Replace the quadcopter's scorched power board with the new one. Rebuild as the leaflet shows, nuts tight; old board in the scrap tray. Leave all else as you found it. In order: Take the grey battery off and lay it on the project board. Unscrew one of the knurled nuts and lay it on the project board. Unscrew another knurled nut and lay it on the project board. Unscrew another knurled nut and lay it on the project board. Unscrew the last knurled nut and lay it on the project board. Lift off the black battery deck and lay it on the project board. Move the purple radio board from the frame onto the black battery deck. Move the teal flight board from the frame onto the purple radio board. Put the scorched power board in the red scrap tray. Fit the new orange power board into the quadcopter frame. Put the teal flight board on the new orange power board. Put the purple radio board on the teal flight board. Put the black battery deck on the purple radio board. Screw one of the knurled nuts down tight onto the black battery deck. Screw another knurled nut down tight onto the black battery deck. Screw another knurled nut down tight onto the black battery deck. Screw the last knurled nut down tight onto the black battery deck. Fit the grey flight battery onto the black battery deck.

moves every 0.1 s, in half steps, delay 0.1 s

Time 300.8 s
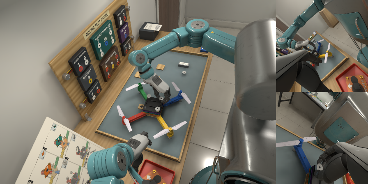C549 R511670384500600501558501419014t515532623i524562624m506560625e559616432 L490649306500600500461500408096t515512623i521396625m504394625e490608216

R503498503499622502500
R503498503499620502500e595482545
R503498500499608502500
R501498498499594502500e563468519
R501498498499586502500
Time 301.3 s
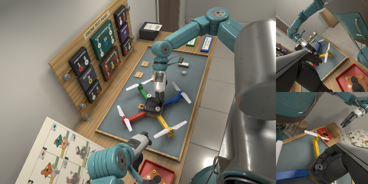C549 R511670384501600501466502406014t515532624i524562624m506560625e578613441 L490649306500600500461500408096t515512623i521396625m504394625e490609216

R501498498500580503500
R503498497499576502500
R503500497499574502500e510498503
R503500497500578500500e492526504
R501498498500586500500
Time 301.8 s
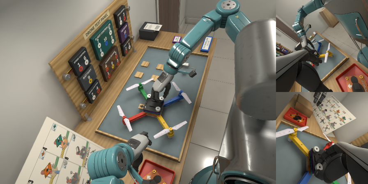C549 R511670384500600501408501460014t515532624i524562624m506560625e584609443 L490649306500600500461500408096t515512623i521396625m504394625e490609216

R498498499500594503500
R500498497502604501500
R497498497500614500500e395486451
R497500497502620501500
R497500497502620501500e391476422
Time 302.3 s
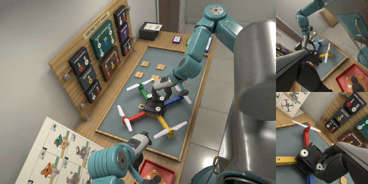C549 R511670384501600500414501551014t515532624i524562624m506560625e562608433 L490649306500600500461500408096t515512623i521396625m504394625e490608216

R500500497500620500500e409436409
R498498499501620498500e427412394
R498498499503622500500e444424401
R497498500503612500500t501507499i499497500m500496499e458464428
R498498499500572500500t500502500i500499500m500499500
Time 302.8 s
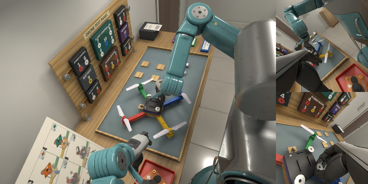C549 R511670383499600500507500600014t515532624i524562624m506560625e545593411 L490649306500600500461500408096t515512623i521396625m504394625e490608216

R500498500500534500500t500499500i500501500m500501500
hold
R501498498t501498499i500502499m500502499
Rt500498500i500503500m500503500
Rt500495500i500505500m500507500
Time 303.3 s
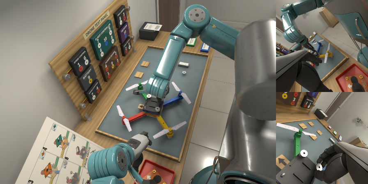C549 R511670383499600501531499595018t515530624i524563625m507562625e544593409 L490649306500600500461500408096t515512623i521396625m504394625e490609216

Ri500505501
hold
R500500500498492499500
R499498502498454499500
R499498502500412500500
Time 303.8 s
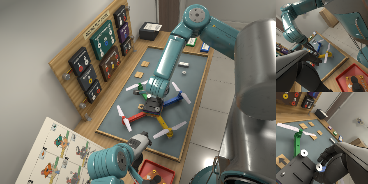C549 R511669383500600500525500597028t514525624i524569625m507569625e545593411 L490649306500600500461500408096t515512623i521396625m504394625e490609216

R500496500500392500500t501499500e542478537
R500498500500388500500
R502498501500388500500e570488563
R502500501500388500500
R502500501500388500500e592510571
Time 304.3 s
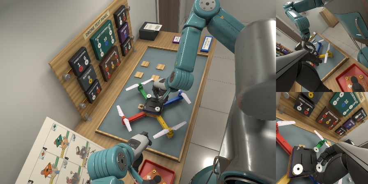C549 R511669383500600500439500580029t515525624i524569625m507569625e556589421 L490649306500600500461500408096t515512623i521396625m504394625e490609216

R502500501500388500500
R502500501500392500500
R500500503500396497500e574506533
R499500504498412499500e548482509
R497498503499430502500
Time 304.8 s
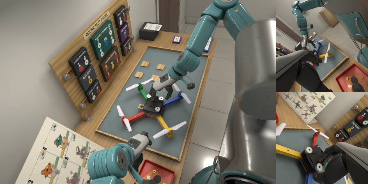C549 R511669383501600501402501482029t515525624i524569625m507569625e582591437 L490649306500600500461500408096t515512623i521396625m504394625e490609216

R497498503500440500500e509500502
R496500502500444500500t500501500i500498500m500498500e506538518
R497502500499440502500t500506500i500495500m500495500e501574527
R499502502500434500500t500509500e497584526
R500502500500432500500t500503500i500495500m500495500e487584518
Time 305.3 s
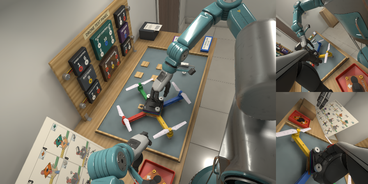C549 R511669384500600501427500431024t515527624i524566625m507566625e583602441 L490649306500600500461500408096t515512623i521396625m504394625e490608216

R500504500500422500500t500503500i500495500m500495500e469578506
R499506502501404498500t500498500i499500500m499500500
R499502502500414500500t500504499i499499499m500499499
R500500500500450500500t501508498i499496498m500497498
R502500501502506501500t501511497i499494498m500496498
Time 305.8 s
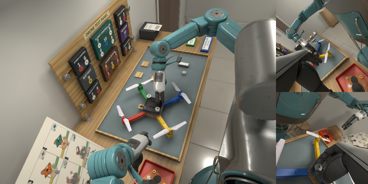C549 R511669384500600500490500400017t515531624i524564625m506563625e572615439 L490649306500600500461500408096t515512623i521396625m504394625e490608216

R502502501502566501500t500507498i499495499m500497499
R502500501502594501500t500505499e560470519
R503500500500590500500t501505499m500497499
R500500500499582502500t502506499i499494499m500496499
R500500500499578502500t502508498
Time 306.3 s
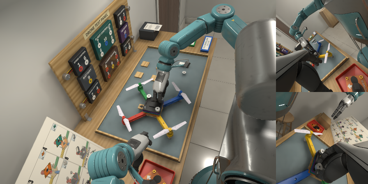C549 R511670384501600501435502424015t515533623i524563625m506562624e584609443 L490649306500600500461500408096t515512623i521396625m504394625e490609216

R501500498499576502500
R501502498500576500500t501510497i499493498m500495498
R501502498500580500500
R500500497499588502500
R498500499499596502500
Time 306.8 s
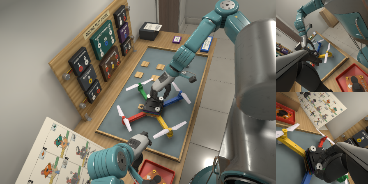C549 R511670384501600501401501486014t515533623i524563625m507561624e580606441 L490649306500600500461500408096t515512623i521396625m504394625e490609216

R498500499500604500500e408486457
R498500499500610500500
R498500499502612501500e395490433
R498502499502614501500e401486422
R498502499501614498500e417458412
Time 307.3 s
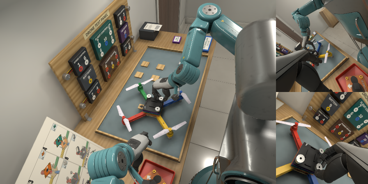C549 R511670383500600500434500575014t514533624i524562625m507561624e555603427 L490649306500600500461500408096t515512623i521396625m504394625e490608216

R498500499501612498500t503511497m499496499e436432405
R498500499500614500500e453448419
R497500500500602500500t503507498i499496499m500498499
R497500500500566500500t500502500i500499500m501499500
R500498500500516500500t500499500i500501500m501501500
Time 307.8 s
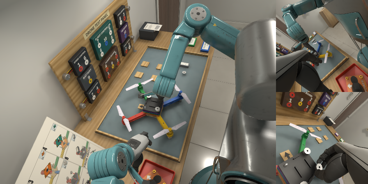C549 R511670383500600501524499597014t514533624i524562625m506561625e544595410 L490649306500600500461500408096t515512623i521396625m504394625e490608216

R500496500498454499500t500499500i500502500m500501500e515482510
R500496500498408499500t500498500i500502500m500502500
R501498498501390498500t500498500i500503500m500503500
R503498500501388498500t500495500i500505500m500506500e558484556
R502498501498388499500t501495500
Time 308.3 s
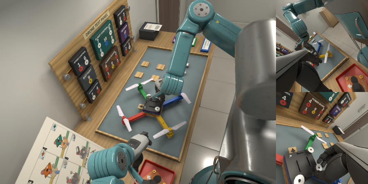C549 R511669383500600501463499593020t514529624i524565625m507564625e553591419 L490649306500600500461500408096t515512623i521396625m504394625e490608216

R502498501498388499500e587498573
R502500501500388500500
R500500500500388500500i500501500
R500500503498392499500e593520551
R500500503498398499500e572496526
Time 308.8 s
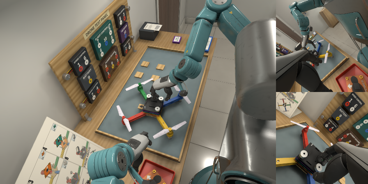C549 R511669383501600501401500515029t515525624i524569625m507569625e577594436 L490649306500600500461500408096t515512623i521396625m504394625e490609216

R499500502498416499500
R497498503499432502500
R497500503499440502500
R496500502500442500500t500503500i500496500m500496500e504530514
R496502502500438500500t500504500i500495500m500495500e497572526
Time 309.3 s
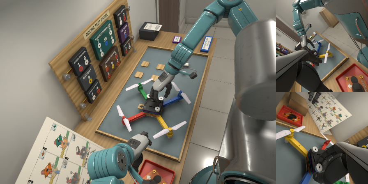C549 R511669384500600501413500451029t515525624i524569625m507569625e584592438 L490649306500600500461500408096t515512623i521396625m504394625e490609216

R499504502500434500500i500495500e491590524
R502502501500432500500t500503500i500495500m500495500e483582514
R502504501501416498500t500503500i500495500m500496500e459572499
R499504502501400498500t500503500m500499500
R498502499500424500500t500503501i500499500m500501500
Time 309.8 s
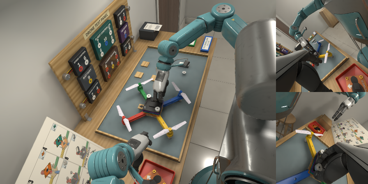C549 R511669384500600501459501409019t515529624i524563626m507563625e579612442 L490649306500600500461500408096t515512623i521396625m504394625e490609216

R501502498499466502500t500499500i500497499m500499500
R502502501502526501500t500503499i499496499m500497499
R502502501503578500500t500505498i499495499m500495499e553476518
R502500501500594500500i499496499m500496499
R502500501499588502500i499495499
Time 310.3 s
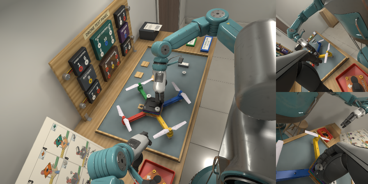C549 R511670384501600502458502409015t515532624i524561626m507562625e580612442 L490649306500600500461500408096t515512623i521396625m504394625e490609216

R502500501499580502500t501506498i499495498m499496498e531466503
R502500501499576502500t502507498m499495498
R501500498500576500500t502508498i499494498
R501498498502578501500t502509498i499494498m500494498
R501500498502584501500
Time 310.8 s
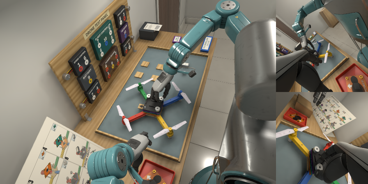C549 R511670384501600501408502461014t515532623i524561625m506561625e584606442 L490649306500600500461500408096t515512623i521396625m504394625e490609216

R501498498500590503500
R500498497500598503500
R500500497500606503500t501509497
R500500497500612503500e394490440
R500498497500614503500
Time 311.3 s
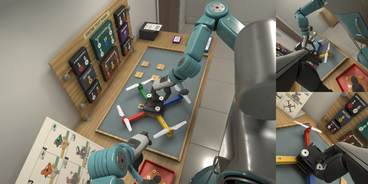C549 R511670384501600500412500547013t515532624i524561625m506561625e564605433 L490649306500600500461500408096t515512623i521396625m504394625e490608216

R498498496502612501500e408478423
R498500496501612498500e422446409
R498500499503614500500e442426407
R498498499502614501500e455458423
R498498499500592503500t501504499i499497499m500497499
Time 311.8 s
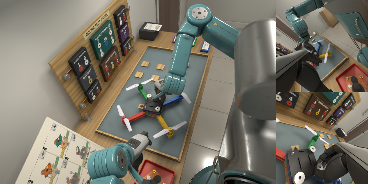C549 R511670383501600500486500599013t515532623i524560625m506561625e548596416 L490649306500600500461500408096t515512623i521396625m504394625e490608216

R498498499502552501500t501500500i500501500m500499500
R500496500502522501500t501499500m500501500
Rt501499500i500502500m500502500
Rt501498500i500502500m500502499
Rt501498500i500503500m500503500
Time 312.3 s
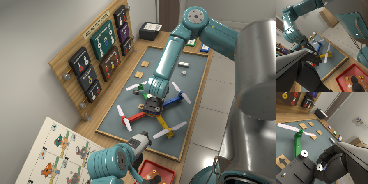C549 R511670383500600501531499595018t514530624i524563625m506563626e544596410 L490649306500600500461500408096t515512623i521396625m504394625e490609216

Rt501494500i500506500m500506500
Rt501496500
hold
R500494503500496500500t500497501i500503500m500503500e504488498
R504478517500484500500e522464505
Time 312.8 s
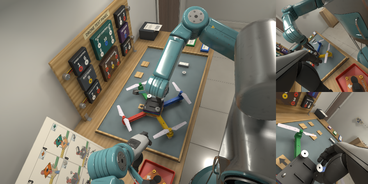C549 R511669383500600501531499595029t515525624i524569625m506569626e544595410 L490649306500600500461500408096t515512623i521396625m504394625e490608216

R513466537500464500500e546448526
R525474570498434499500e581458565
R533486595498410499500e617490606
R539496603498400499500
R543500598500398500500
